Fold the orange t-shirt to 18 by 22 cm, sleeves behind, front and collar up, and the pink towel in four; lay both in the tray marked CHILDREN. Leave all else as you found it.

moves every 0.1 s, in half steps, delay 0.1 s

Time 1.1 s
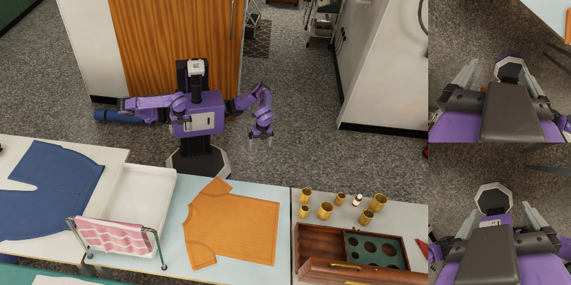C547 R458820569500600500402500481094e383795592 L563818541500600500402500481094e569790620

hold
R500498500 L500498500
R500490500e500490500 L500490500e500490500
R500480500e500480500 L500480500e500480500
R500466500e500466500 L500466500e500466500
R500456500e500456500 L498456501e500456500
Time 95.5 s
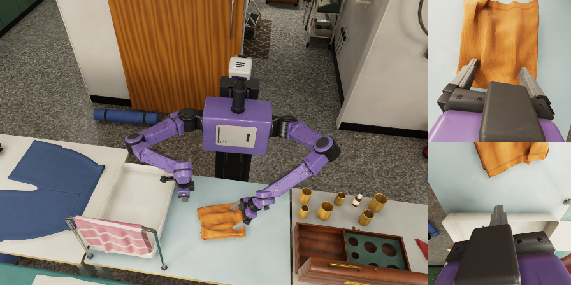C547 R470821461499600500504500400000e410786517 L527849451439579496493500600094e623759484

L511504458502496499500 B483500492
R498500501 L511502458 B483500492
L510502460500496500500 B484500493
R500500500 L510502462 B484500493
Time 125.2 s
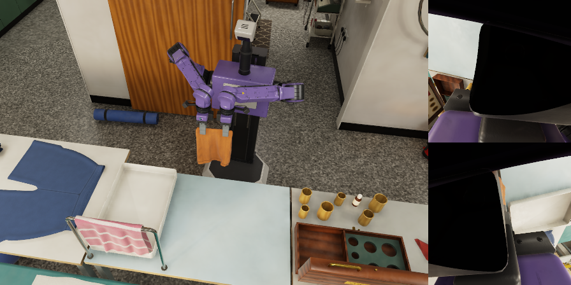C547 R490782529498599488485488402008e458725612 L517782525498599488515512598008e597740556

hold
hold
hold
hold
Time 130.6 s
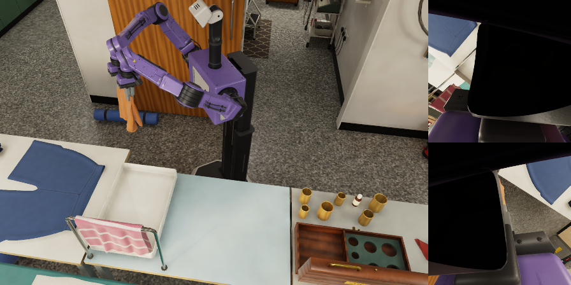C547 R387750577490599494414489449008e431693654 L401750554490599494586512550008e479708510

B515499464
R504498499 L503498497 B511499473
R505498496 B507499483
L505498496
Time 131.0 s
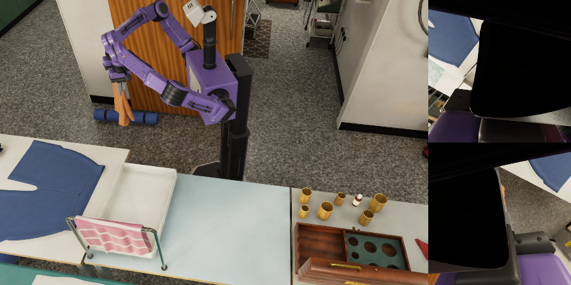C547 R379750588490599495410488458008e431693661 L391749563489599495590512541008e461708512

B503499504
B507499515
B513500527
R495502494 L496502495502498499500 B518500540
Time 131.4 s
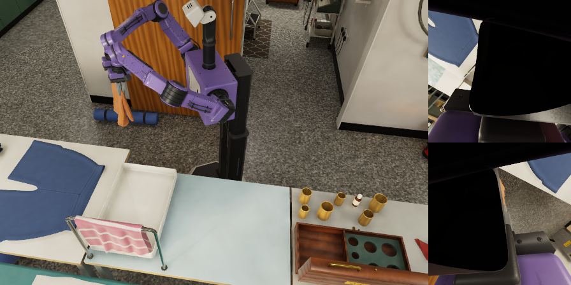C547 R378749582489599495411488455008e426693657 L391749558489599494589513544008e462708509

B523500551
B528501561
L502500496500500500500 B531502571
L502500496 B534502579
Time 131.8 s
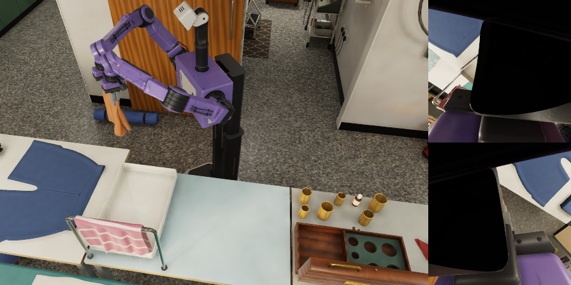C547 R373749562490599494418488444008e414693645 L389749539490599493582512556008e465708502

R502500496 B537503583
R502500496500498500500 B539503587
B539504589
B539504588
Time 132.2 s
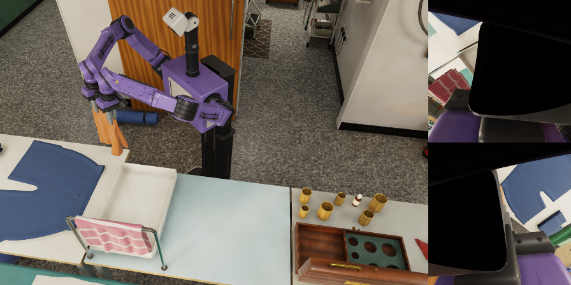C547 R371749526492599492433488427008e394693617 L392749507492599491567512573008e474708489

L504498499 B539504586
B538504582
B536503577
B534503570
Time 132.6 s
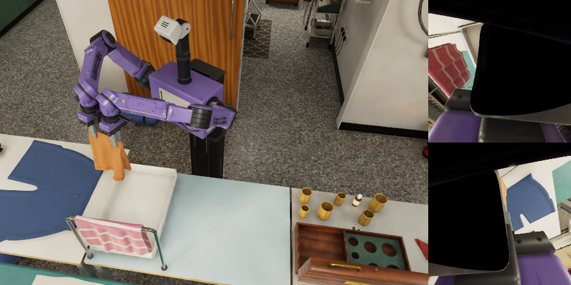C547 R381749484495599490455489412008e377693573 L406749472495599489545512588008e492708475

R500498503 B530503562
B526502554
R501498504 L501498504 B521502542
B516501532
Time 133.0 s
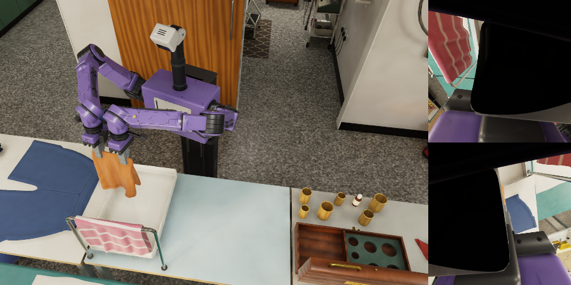C547 R390750462496599489468489406008e373693553 L417749454496599489532512594008e500708470

R498498507 L498498507 B510501522
R497498505499500498500 B505501510
R495498507 L497498505
hold
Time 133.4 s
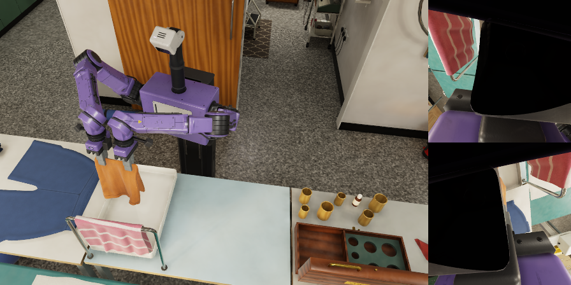C547 R395749455497599489473488404008e372693542 L421749448497599489527512596008e505708468

R498498504
hold
hold
hold
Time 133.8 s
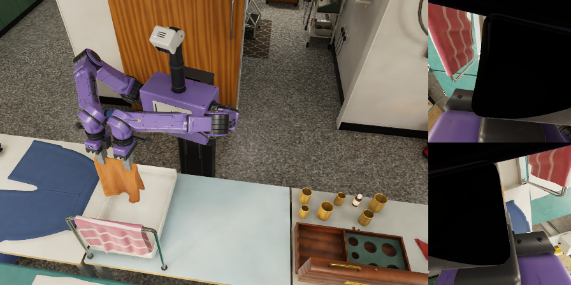C547 R394749456497599489473488404008e372693542 L421749449497599488527512596008e504708468

hold
hold
B500500500
hold
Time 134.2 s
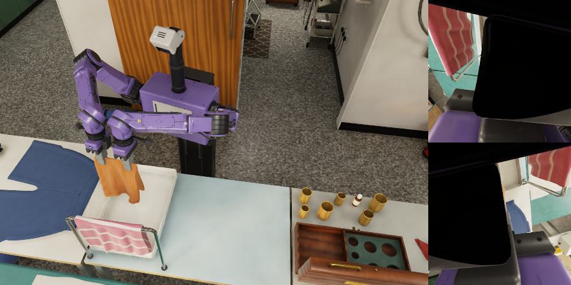C547 R394749456497599489473488404008e372693542 L421749449497599488527512596008e504708468

hold
hold
hold
hold
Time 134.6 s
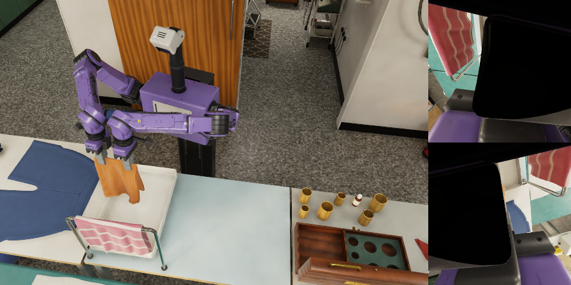C547 R394749456497599489473488404008e372693542 L421749448497599488527512596008e504708468

hold
hold
hold
hold
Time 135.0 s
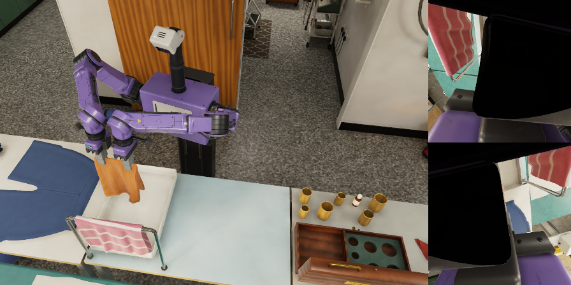C547 R394749456497599489473488404008e372693542 L421749448497599488527512596008e504708468

hold
hold
hold
R501504510503500500500 L501504510503500500500
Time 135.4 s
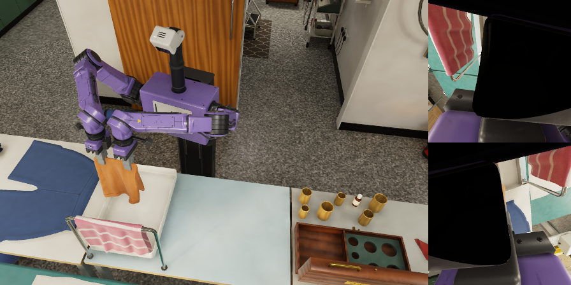C547 R394749456497599489473488404008e372693542 L421749448497599488527512596008e504708468

R504508520504498499500 L503508521504498499500
R506516534509498498500 L507516539509498498500
R507522547513498497500 L508522552513498497500
R509530559516496497500 L510530563517496496500
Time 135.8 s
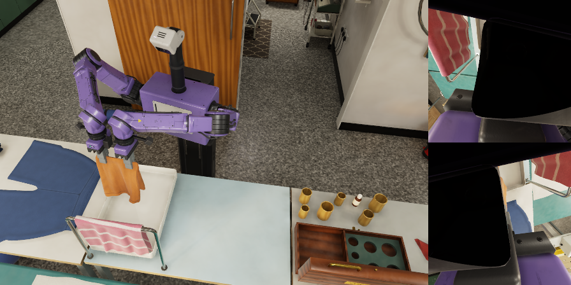C547 R395752460498600492474492404008e371693544 L422752454498600492526508596008e505707469

R510536563519496497500 L511534567520496496500e510506494
R511540565520496496500 L511540570520496496500e511510491
R510542563523496496500 L511542570521496497500
R510546563523496496500 L511546567523496496500
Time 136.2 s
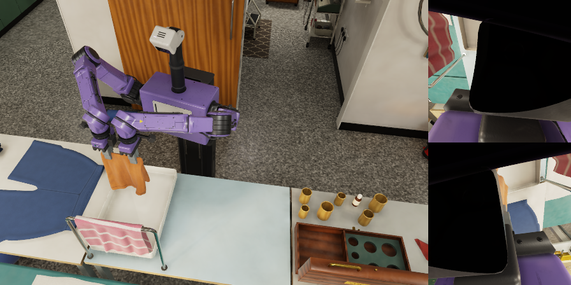C547 R396757470500600502475502403008e369693547 L423757464500600502524498597008e507708468

R508548562523496496500 L511548565523496496500
R509552559523496496500 L510552563523496496500
R508554554524496495500 L510556560523496496500
R508558552524496495500 L509558556524496495500e497532479
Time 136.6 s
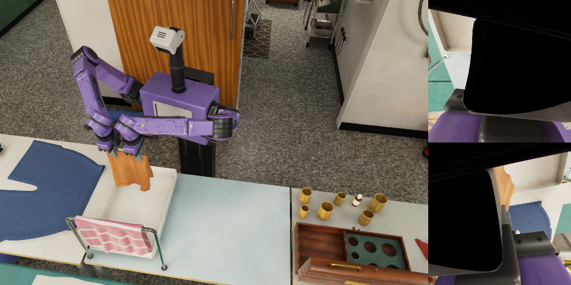C547 R398767481503599516478517404008e367694548 L425767476502599516522484596008e508711465

R508560549524496495500 L508560552524496495500e496536477
R507564544523496496500 L507562547524496495500e495540476
R506566540523496496500 L507566544524494495500e496540477
R505568536523494496505 L506568540524494495500e495544476
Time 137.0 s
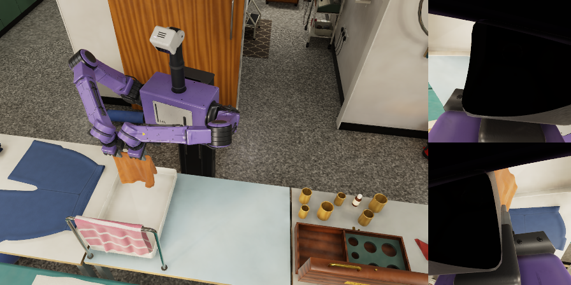C547 R399777489505595530481530407008e365697545 L426777484505595530519470594008e507717462

R505570533524494495500 L506570534523496496500e495548476
R505572527524496495500 L505572530523496496500
R504572523522496494500e489538454 L504572523523496496500
R503566519520496496500 L503566519521496497500
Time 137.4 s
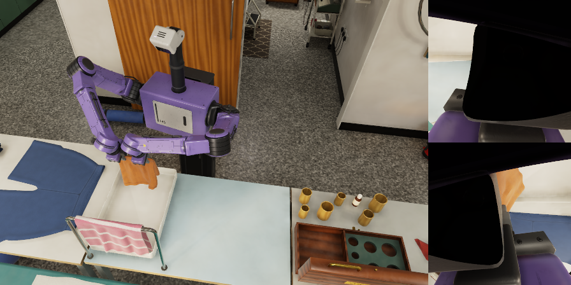C547 R400790494507590543485544411007e364701537 L427790490507590543515457589008e506725458

R502556514516496497500 L502556514519496497500
R501544510513498497500 L501544510513498497500
R502532506509498498500 L502534506509498498500
R501520504 L501520504
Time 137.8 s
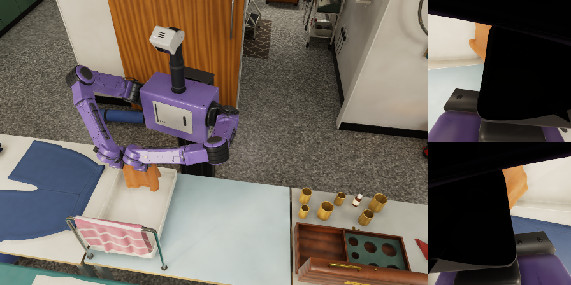C547 R400798496508586551487551415007e363706531 L427798492508586551513449585008e504732456

L501510502503498500500
hold
hold
hold
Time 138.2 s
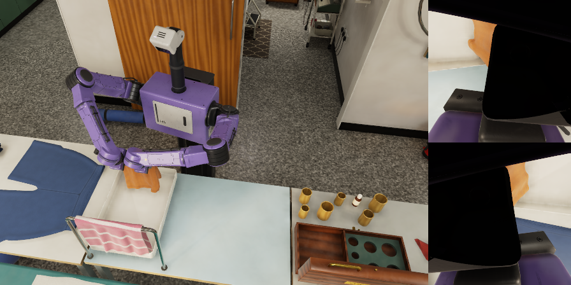C547 R401799496508586551488552415007e363707530 L428799492507585552512448584008e505733455

hold
hold
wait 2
R501500504 L501500507
R502502511 L502500511
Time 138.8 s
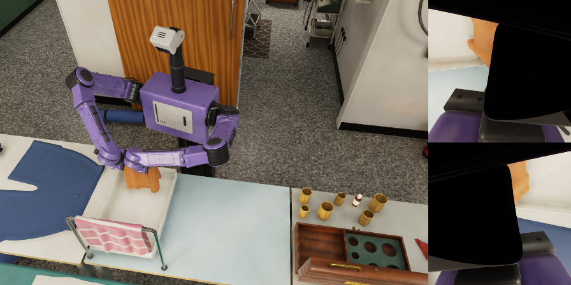C547 R400799496508586551488552415007e363707530 L428799492507585552512448584008e505732455

R503504521 L503502521
R505504530502500499500 L504504529
R506506537 L506506537e499504498
R506508540 L506508540
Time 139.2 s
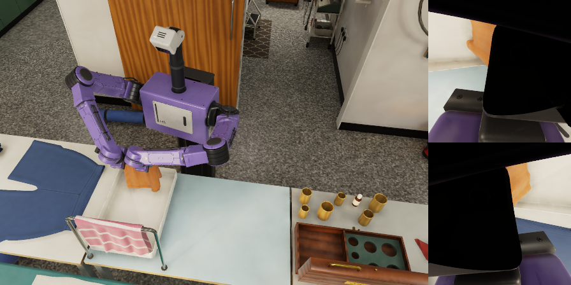C547 R401800499508586551488552415007e362706532 L428800495507585551512448585008e504732456

R505512536503500500500 L506512534
R503514524 L505514524503500500500
R501512502503502500500 L501514502504502499500
R499510480504502499500 L499510480
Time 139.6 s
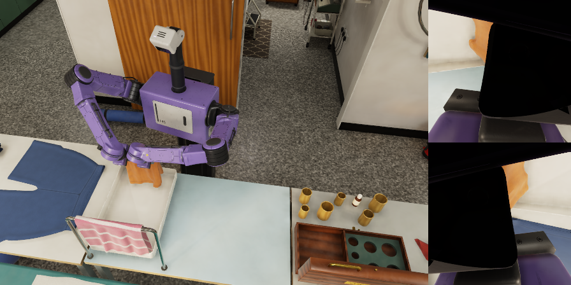C547 R402802505508585552488553416007e361706534 L429802501507585552512448584008e504733455

R495508464507500499500 L495508464507500499500
R493508458 L496508459
R495508457506500500500 L495508457507500499500
R496508459504500499500 L493508458504500499500
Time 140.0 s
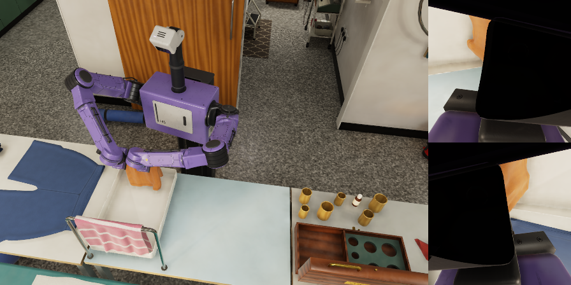C547 R401803500508583555488555418007e363708529 L428803496508583555512445583008e504735455

R496510461504500499500 L493510461504500499500e495520497
R494514463504500499500 L493512461504500499500e495522497
R493516461504500499500 L496516461504500499500e495522497
R494518460506500500500 L496516461504500499500e493518498
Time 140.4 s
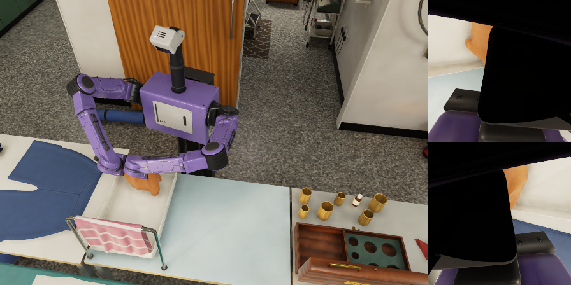C547 R400805493509582557488558419007e365713522 L427805489509582557512442581008e503739454

R496518461 L496518461e493520498
R495520464503500500500 L496520461503500500500
R495518467503500500500 L495518467503500500500
R495518473 L496518471503500500500
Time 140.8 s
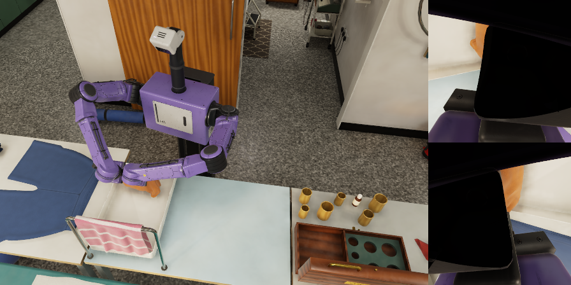C547 R399809486509580559488560421007e368718517 L426808482509580559512441580008e502742454

R497514479503500500500 L497514479
R498510486 L498512486502500499500
R501506492 L499506493
hold
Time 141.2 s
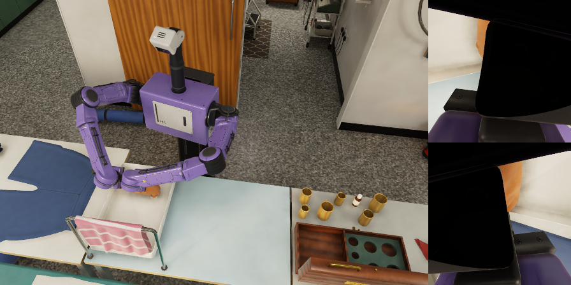C547 R399811483509579560488561422007e369720515 L426811478509580560512440579008e501744454

hold
hold
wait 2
R498502494 L499504493
R498506489 L499508487
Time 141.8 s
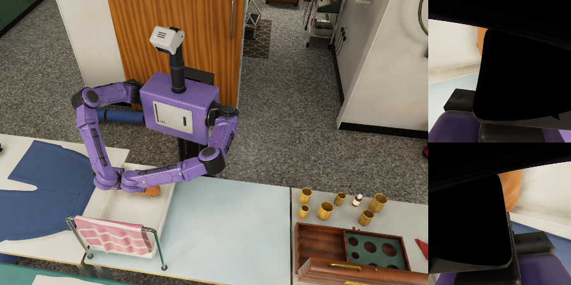C547 R399811482509579560488561422007e370720514 L426811478509580560512440579008e501744454

R496514480 L497514479
R495520473 L496518471
R495526467 L494524466
R495530464 L495530464
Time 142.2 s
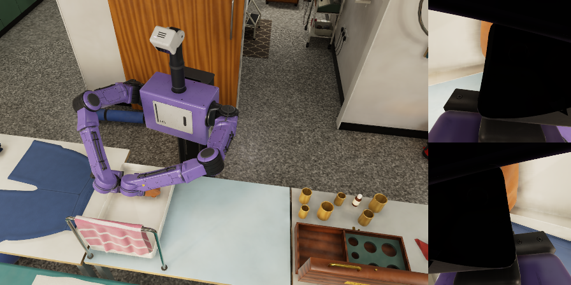C547 R398813479509579560488561422007e371723512 L425813474510580560512439579008e500745454

R494532463 L495534464
R494534463 L495536464
R495536464 L495536464
R495538467 L495538467
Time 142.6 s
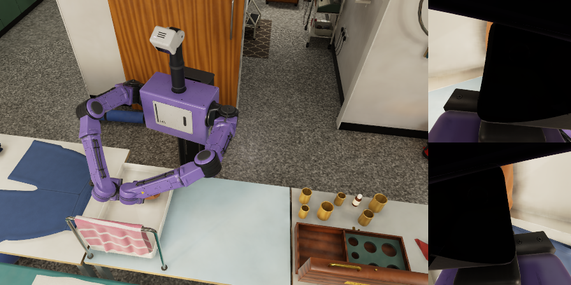C547 R397820471509579560488561422007e374731507 L424820467510579560512439578008e496750455

R497540469497500500500 L495538467
R495542470 L495542470498500501500
R496542471 L496542471e487536506
R495544473497500500500 L498544473496500501500
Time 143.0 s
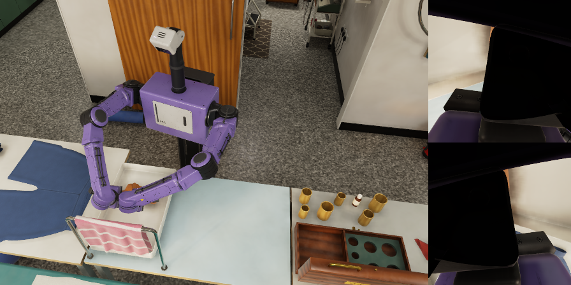C547 R396826467509580560488561421007e376737504 L423826463509580560512439579008e493753456

R496544474496498501500 L496544474
R497546476 L497546476496500501500
R497546479496500501500 L497548479496498501500
R497548481494500500500 L497548481496498501500
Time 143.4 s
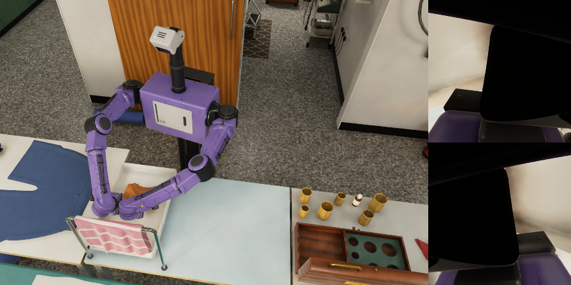C547 R395833462509581559488559420007e379745502 L423833458509581558512441580008e490759457

R497548481494500500500 L497548481496498501500
R498548483494500500500 L497548484496500501500
R498544486496500501500 L498544486496500501500
R499540490496500501500 L499540490496500501500
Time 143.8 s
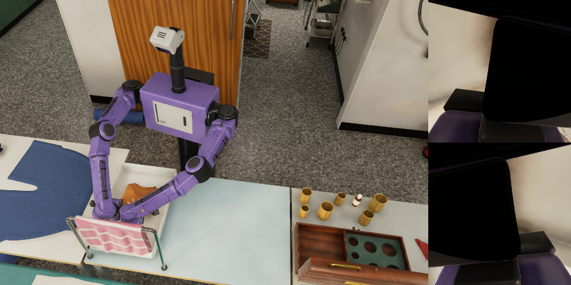C547 R395842459509582556488557419007e382753500 L422842455508582557512443581008e487764459

R500532494496500501500 L499532493496500501500
R499524496 L499524496
hold
R500506500
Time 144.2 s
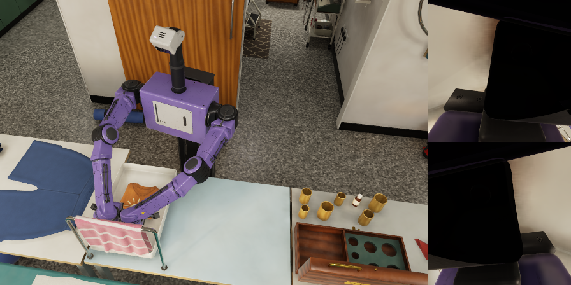C547 R395847458508583555488555418007e384758500 L422847454508583555512444582008e485767461

L500502500
hold
R500500500
hold
L500500500
hold
R501500502 L501500502
R501500504503500500500 L501500504
